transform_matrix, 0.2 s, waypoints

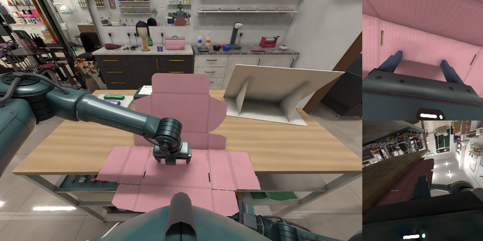R 224 -99 812, 27 96 3, -96 27 -1, 0. L 387 30 857, 23 -1 -97, -5 -100 0, 98. Base. Head 0 41. Camera 112 0 1298, 75 0 -66, 0 -100 0
right matrix: 0.013 -0.964 0.267 0.224 0.026 0.267 0.963 -0.099 -1.000 -0.006 0.028 0.812; gripper: 0.000
left matrix: 0.972 -0.046 0.230 0.387 -0.046 -0.999 -0.008 0.030 0.230 -0.003 -0.973 0.857; gripper: 0.098
base: 0.000 0.000 0.000
head: -0.001 0.719

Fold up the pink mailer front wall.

right matrix: 0.012 -0.970 0.241 0.236 0.026 0.242 0.970 -0.103 -1.000 -0.006 0.028 0.812
left matrix: 0.973 -0.003 0.230 0.400 -0.003 -1.000 0.002 0.031 0.230 -0.003 -0.973 0.850; gripper: 0.100
head: -0.003 0.719
